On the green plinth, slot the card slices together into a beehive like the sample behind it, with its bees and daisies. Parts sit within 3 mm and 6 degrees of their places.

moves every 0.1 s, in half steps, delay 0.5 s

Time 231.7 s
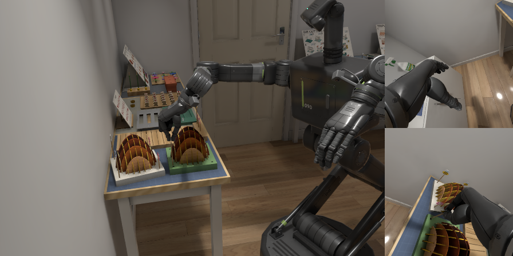C524 R471623506495600503400495499000t515538625i517550625m507543572r490540565l479539558e509584584 L583602427500600500587500549096t515512623i521394624m504394625r487393622l472396602e670584406

hold
hold
hold
R502504500
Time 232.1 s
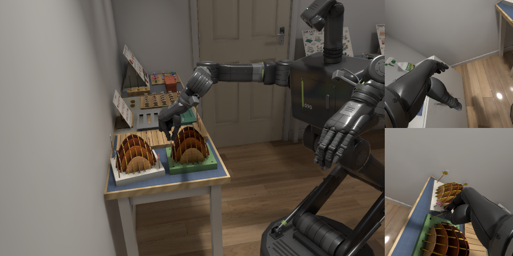C524 R471623506495600503400495499000t515538625i517550625m507543572r490540565l479539558e509584584 L583602427500600500587500549096t515512623i521394624m504394625r487393622l472396602e670584406

R502508500
R502512500502500498500
R500512502500500500500
R500514502495500503500
R500516502493500505500
R502514502
R502512502498500502500
R502508502
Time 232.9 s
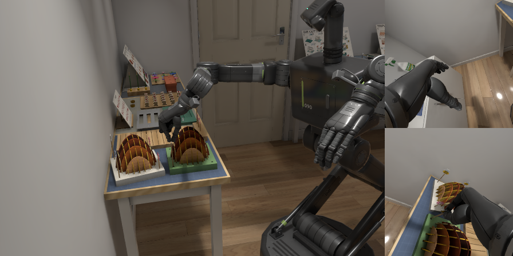C524 R471624506495600503400495499000t515538625i517550625m507543572r490540565l479539558e509585584 L583602427500600500587500549096t515512623i521394624m504394625r487393622l472396602e670584406

R500506502
hold
R500502502
hold
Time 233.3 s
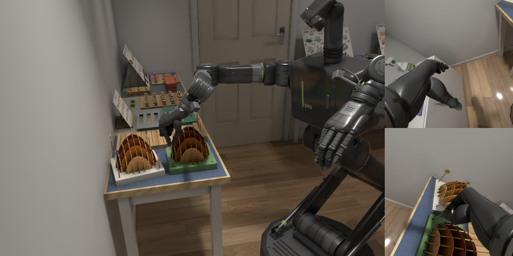C524 R471628506493600500400493499000t515538625i517550625m507543572r490540565l479539558e509587585 L583602427500600500587500549096t515512623i521394624m504394625r487393622l472396602e670584406

hold
Rt501502499i500501500
R500500502t501500500i500501500
Rt500499500
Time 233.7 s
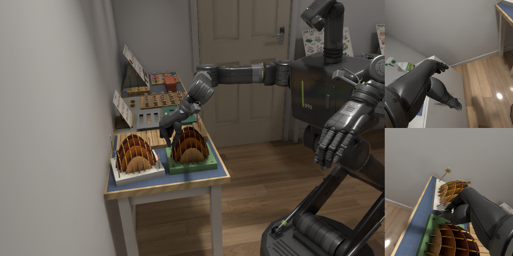C524 R471629506492600500400492499000t515538625i517550625m507543572r490540565l479539558e509588585 L583602427500600500587500549096t515512623i521394624m504394625r487393622l472396602e670584406

Rt500499500i500503501
Rt500498500i499504501
Rt500498500i499505502
Rt500493500i498514502m500500501l500500501
Rt500495500i498512501r500500501
Rt500498499i499506499
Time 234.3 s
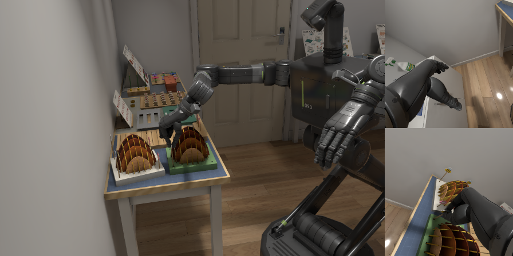C524 R470629506492600500400492499000t515536625i517549625m507543572r490540565l479539558e509588585 L583602427500600500587500549096t515512623i521394624m504394625r487393622l472396602e670584406

Rt500502500m500500501
Rt500503500
hold
R502494502
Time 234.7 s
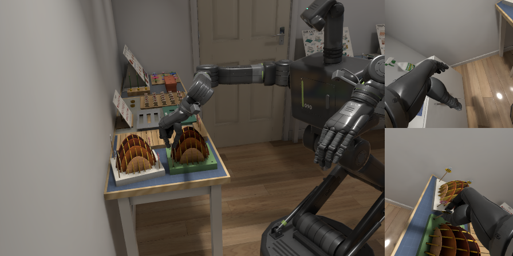C524 R470630506492600500400492499001t515533625i516555626m507543572r490540565l479539558e509588585 L583602427500600500587500549096t515512623i521394624m504394625r487393622l472396602e670584406

R502488502
R502476502
R502466502
R500462500e500478498
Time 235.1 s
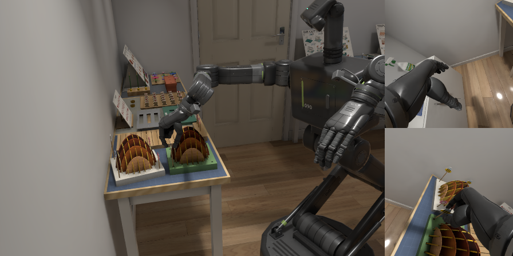C524 R470630506492600500400492499006t515532625i516560625m507543574r490540566l478539559e509588585 L583602427500600500587500549096t515512623i521394624m504394625r487393622l472396602e670584406

R500470502e500480498
R502480502
hold
hold
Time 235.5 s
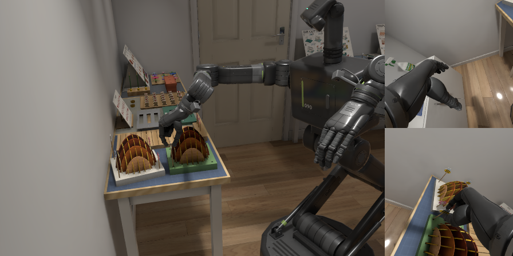C524 R471627506492600500400492499004t515533625i515560625m507543574r490540566l478539559e509587585 L583602427500600500587500549096t515512623i521394624m504394625r487393622l472396602e670584406

hold
hold
hold
hold
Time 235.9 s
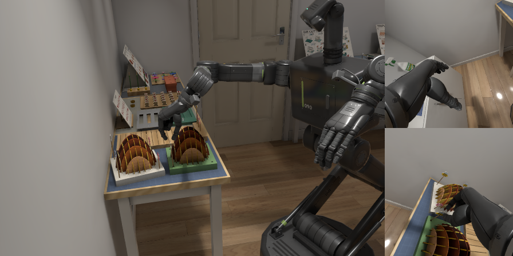C524 R470621506492600500400492499004t515533625i515560625m507543574r490540566l478539559e509584585 L583602427500600500587500549096t515512623i521394624m504394625r487393622l472396602e670584406

hold
R516500499500496502500
R529502495499492504500
R523504496
R508504499
R502506502
R500506502
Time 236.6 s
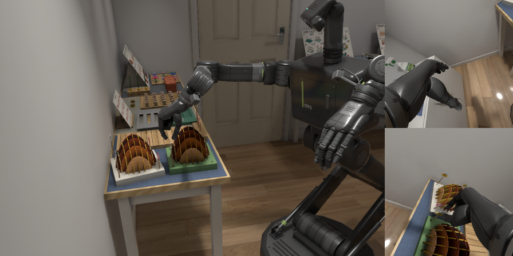C524 R471621505492600500400492499004t515533625i515560625m507543574r490540566l478539559e509584585 L583602427500600500587500549096t515512623i521394624m504394625r487393622l472396602e670584406

hold
R498502502500500500500
hold
R499502504
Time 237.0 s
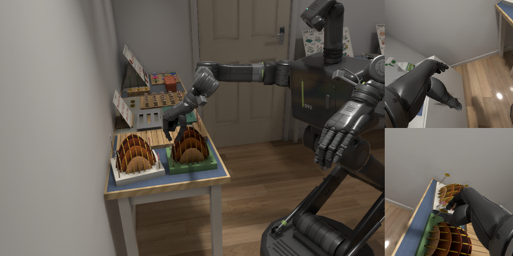C524 R474623504491600499401491496004t515533625i515560625m507543574r490540566l478539559e509585585 L583602427500600500587500549096t515512623i521394624m504394625r487393622l472396602e670584406

R505502509
R509502516
R509502516
R508500512
hold
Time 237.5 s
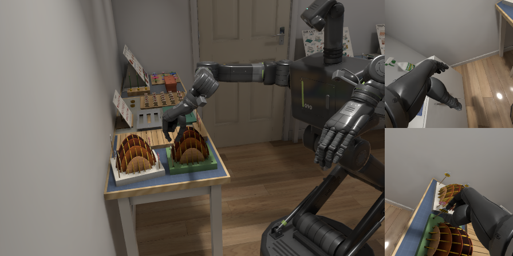C524 R474623504490600499401490496004t515533625i516560625m507543574r490540566l478539559e509585585 L583602427500600500587500549096t515512623i521394624m504394625r487393622l472396602e670584406

R503496505
R501494504
R500492502
R500488502
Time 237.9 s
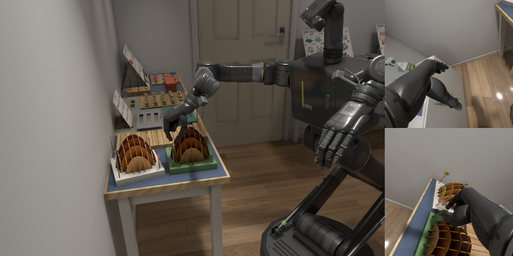C524 R475623506490600499401490496004t515533625i516560625m507543574r490540566l478539559e509585587 L583602427500600500587500549096t515512623i521394624m504394625r487393622l472396602e670584406

R502486502
hold
hold
hold
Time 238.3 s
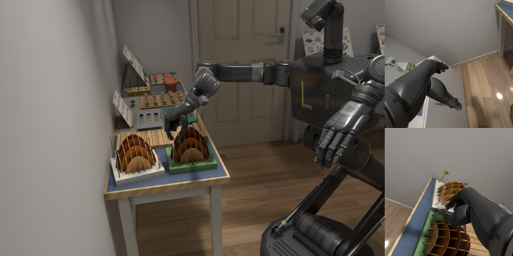C524 R476623507490600499401490496004t515533625i515560625m507543574r490540566l478539559e509585588 L583602427500600500587500549096t515512623i521394624m504394625r487393622l472396602e670584406

hold
hold
hold
R504500501
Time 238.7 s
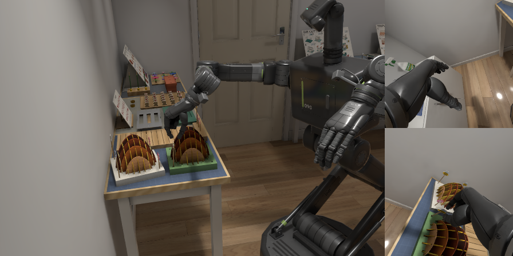C524 R476621507490600499401490496004t515533625i515560625m507543574r490540566l478539559e509585588 L583602427500600500587500549096t515512623i521394624m504394625r487393622l472396602e670584406

R508502499
R508506499
R504506503
R502506502
R502506502
R500504502
R498500502
R493500503
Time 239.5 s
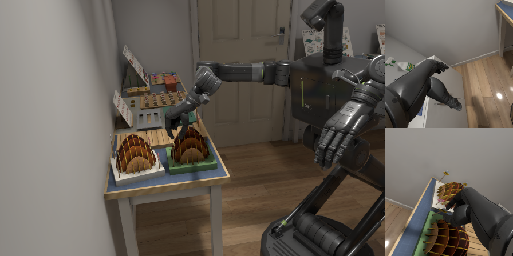C524 R477622507490600499401490496004t515533625i515560625m507543574r490540566l478539559e509585587 L583602427500600500587500549096t515512623i521394624m504394625r487393622l472396602e670584406

R492500501
R490500500
R494500501
hold
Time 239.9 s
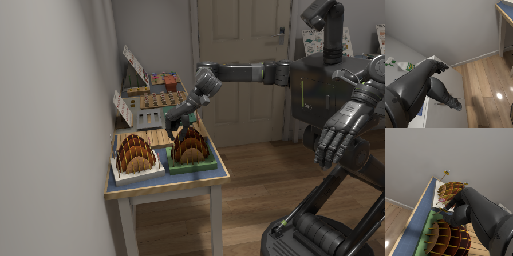C524 R477623507490600499401490496004t515533625i516560625m507543574r490540566l478539559e509586587 L583602427500600500587500549096t515512623i521394624m504394625r487393622l472396602e670584406

R500498502i500500501
R500496502
R500494502
R502490502
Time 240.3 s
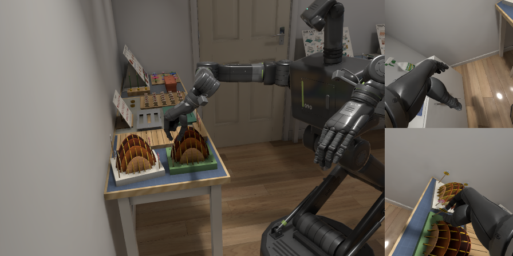C524 R475623506490600499401490496004t515533625i516560625m507543574r490540566l478539559e509586587 L583602427500600500587500549096t515512623i521394624m504394625r487393622l472396602e670584406

R502486502
R502488502
hold
Ri500500499
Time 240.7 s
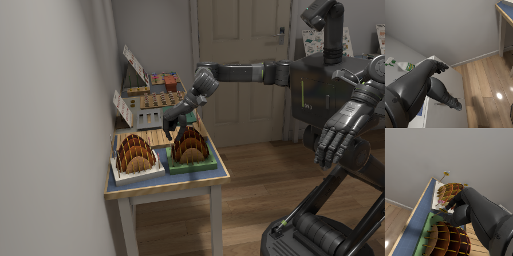C524 R474623506490600500401490496004t515533625i516560626m507543574r490540566l478539559e509586587 L583602427500600500587500549096t515512623i521394624m504394625r487393622l472396602e670584406

hold
hold
hold
hold
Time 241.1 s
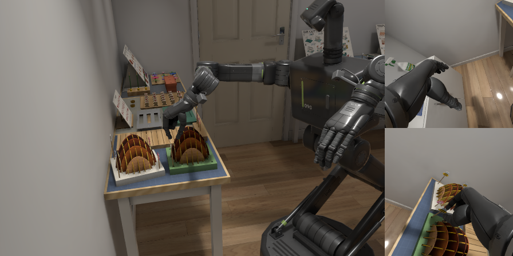C524 R474621506491600499401490496004t515533625i516560626m507543574r490540566l478539559e509585587 L583602427500600500587500549096t515512623i521394624m504394625r487393622l472396602e670584406

hold
R505492527e503488527
R512486557e507488554
R517478586500500498500
R522476603
R523472614
R523472614
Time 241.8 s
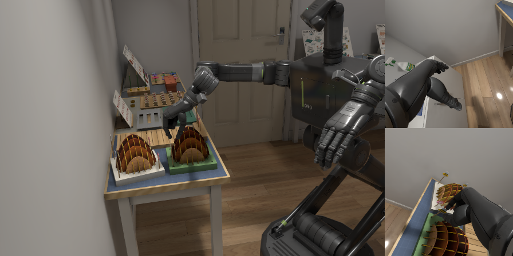C524 R474621506490600499401490496004t515533625i516560625m507543574r490540566l478539559e509585587 L583602427500600500587500549096t515512623i521394624m504394625r487393622l472396602e670584406

R523472614500498498500
R523472612
R523472612
R523472612500500498500
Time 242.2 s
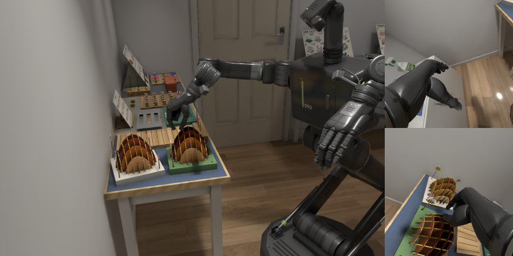C524 R478617522491600500400491496004t515533625i516560625m507543574r490540566l478539559e512583602 L583602427500600500587500549096t515512623i521394624m504394625r487393622l472396602e670584406

R523472612
R523472612500500498500
R521474611
R521474611501500496500
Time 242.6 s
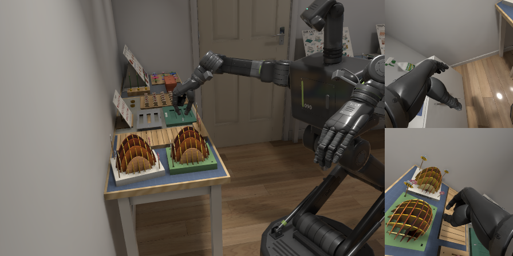C524 R482612546492600499400492495004t515533625i516560625m507543574r490540566l478539559e521584624 L583602427500600500587500549096t515512623i521394624m504394625r487393622l472396602e670584406

R523476612
R523482610500498498500
R522502607e594528543
R520526597
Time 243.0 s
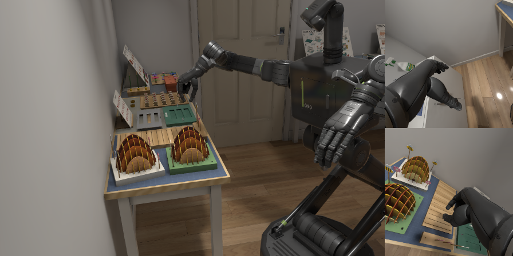C524 R487606569492600499400492495004t515533625i516560625m507543574r490540566l478539559e536585643 L583602427500600500587500549096t515512623i521394624m504394625r487393622l472396602e670584406

R514556569500500498500
R509576542
R503574519
R501558506e530508505
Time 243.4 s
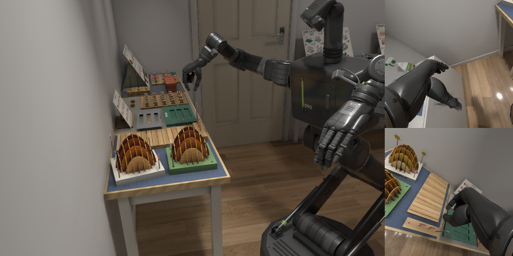C524 R491602592494600499400494494004t515533625i516560625m507543574r490540566l478539559e556588656 L583602427500600500587500549096t515512623i521394624m504394625r487393622l472396602e670584406

R500532498
hold
hold
hold
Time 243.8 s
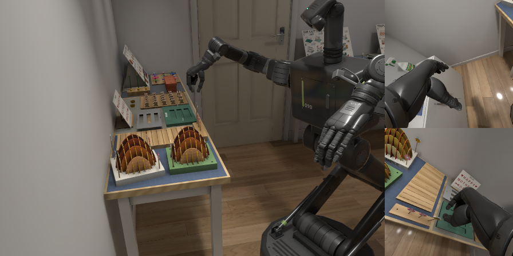C524 R495612608495600499400495494004t515533625i516560625m507543574r490540566l478539559e574593662 L583602427500600500587500549096t515512623i521394624m504394625r487393622l472396602e670584406

hold
hold
R496500497
hold
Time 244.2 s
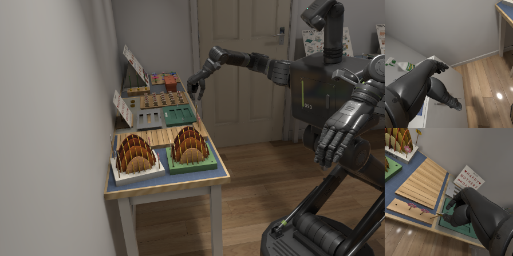C524 R495620609495600499400495494004t515533625i516560625m507543574r490540566l478539559e578594663 L583602427500600500587500549096t515512623i521394624m504394625r487393622l472396602e670584406

hold
hold
R500498498
hold
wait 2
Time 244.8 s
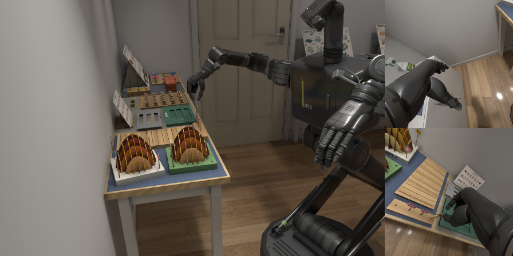C524 R494620609495600499400495494004t515533625i516560625m507543574r490540566l478539559e577594662 L583602427500600500587500549096t515512623i521394624m504394625r487393622l472396602e670584406

R502510502
R503522505500498500500
R503530505
R502530502
R500528500
R500524498
R500514498
hold
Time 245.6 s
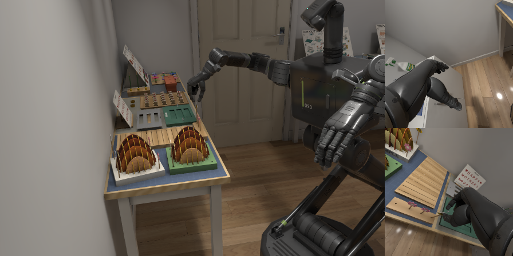C524 R495623609495600499400495493004t515533625i516560625m507543574r490540566l478539559e579594663 L583602427500600500587500549096t515512623i521394624m504394625r487393622l472396602e670584406

hold
hold
Rt500506500i500496501
hold
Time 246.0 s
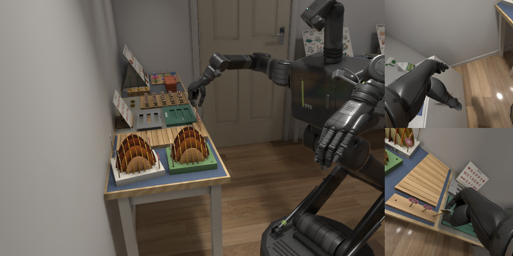C524 R495629610495600499400495493004t515533625i516560625m507543574r490540566l478539559e581594663 L583602427500600500587500549096t515512623i521394624m504394625r487393622l472396602e670584406

Rt501506500i501495500
Rt500506500i501493499
R500492500t500502499i500496499
R500478500t500502499i500497499m500500499r500500499
R500466500
R500460498l501500499e488506498
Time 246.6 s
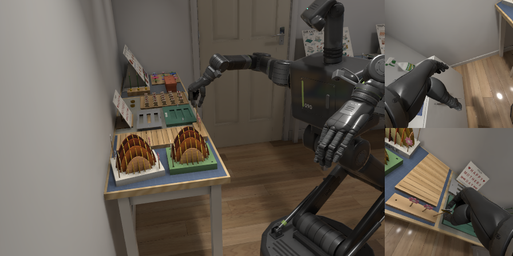C524 R495629609495600499400495493000t515537625i516558626m507543574r490540566l478539559e581594663 L583602427500600500587500549096t515512623i521394624m504394625r487393622l472396602e670584406

R500468498
R498482500m500500499
hold
hold
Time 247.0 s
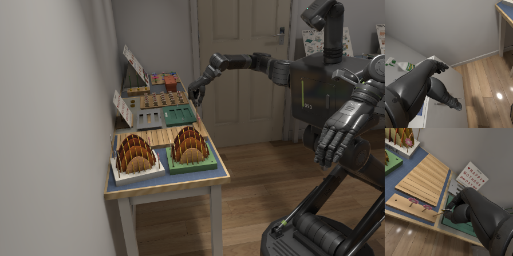C524 R495627610495600499400495493000t515540624i516553626m507543574r490540566l478539559e581594663 L583602427500600500587500549096t515512623i521394624m504394625r487393622l472396602e670584406

hold
R488496476
R476492449
R465488423502502500500
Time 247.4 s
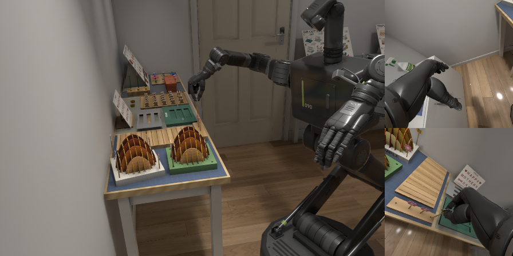C524 R495621610495600499400495493000t515540624i516553625m507543573r490540565l479539558e579594663 L583602427500600500587500549096t515512623i521394624m504394625r487393622l472396602e670584406

R459486408
R455484397502502502500
R454486394
R455486395502500502500
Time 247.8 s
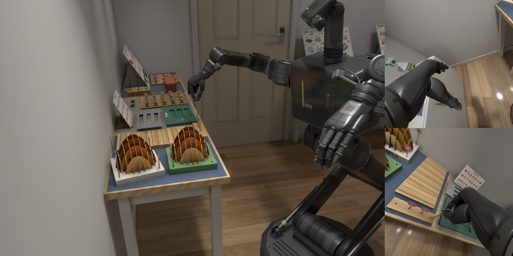C524 R495621608495600499400495493000t515540624i516553625m507543572r490540565l479539558e577594662 L584602427500600500587500549096t515512623i521394624m504394625r487393622l472396602e670584406

R455484399502500502500
R455484399502502502500
R455484399502502502500e413476416
R457486397
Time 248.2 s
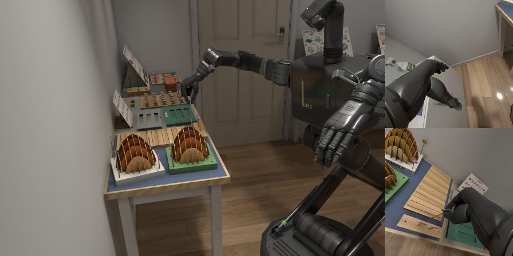C524 R487619590494600500400494494000t515540624i516553625m507543572r490540565l479539558e557589656 L583602427500600500587500549096t515512623i521394624m504394625r487393622l472396602e670584406

R458488401
R464508415502502502500
R470524430
R481540458
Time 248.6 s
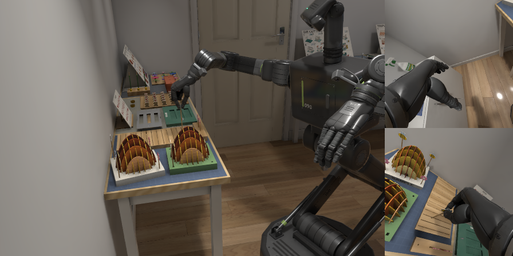C524 R477616569493600501400493495000t515540624i516553625m507543572r490540565l479539558e534586641 L583602427500600500587500549096t515512623i521394624m504394625r487393622l472396602e670584406

R493542483
R500528498
hold
hold
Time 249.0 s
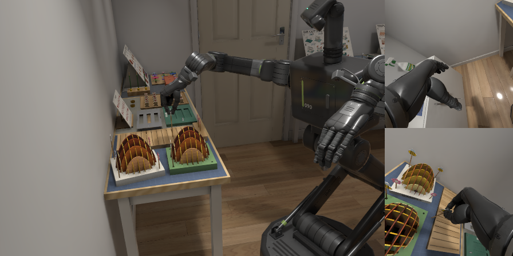C524 R468615548493600503400493495000t515540624i516553625m507543572r490540565l479539558e520582623 L583602427500600500587500549096t515512623i521394624m504394625r487393622l472396602e670584406

hold
hold
hold
R504498503
